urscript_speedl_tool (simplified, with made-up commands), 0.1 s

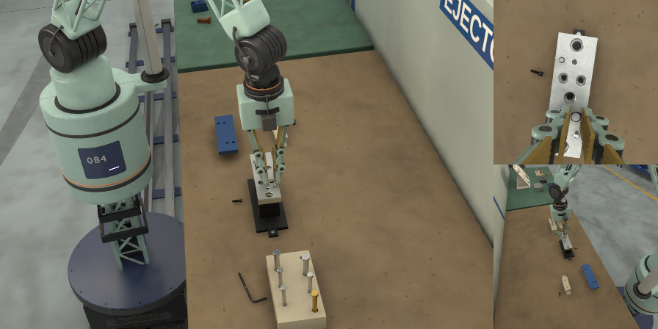R -10 959 1158, 1 100 -1, 99 -1 11, 16. Base. Camera 1944, -5 62 78, 100 7 0

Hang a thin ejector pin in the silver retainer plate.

speedl(in_tool([0.000, 0.000, 0.000, 0.00, 0.00, 0.00]), a=5)
rq_move(217)
set_base([0.000, 0.000, 0.00])
